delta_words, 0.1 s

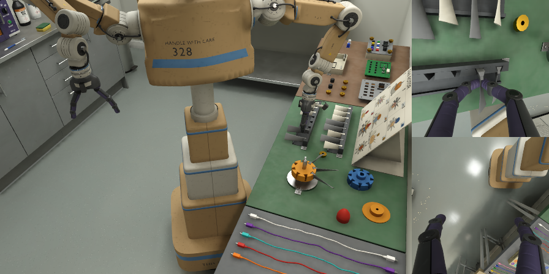R -428 642 952, 0 100 0, 99 0 11, 126, tips 0 -74 146, 0 74 147. L 366 981 1214, -10 97 -20, -40 -23 -89, 0, tips 0 8 145, 0 -6 146. Base. Camera 1809, -5 63 77, 100 8 0

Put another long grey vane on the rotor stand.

R right 0 L up 27 near 6 ccw 1 open 1t500478486i500534477 B500500500
